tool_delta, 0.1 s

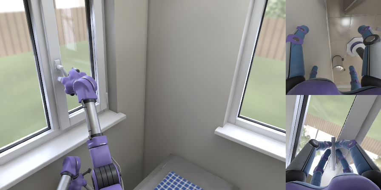R -388 486 1146, -53 23 81, -82 -37 -43, 22, tips 0 -21 179, 20 1 178, 1 21 179, -22 -1 179. L -371 1187 970, 0 100 0, 100 0 6, 195, tips 0 110 179, 110 0 179, 0 -110 179, -110 0 179. Camera 2080, 1 44 90, 100 -3 0

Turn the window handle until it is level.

R499500500500500500478t500531479i459499468m498457466r544501466 L500500500
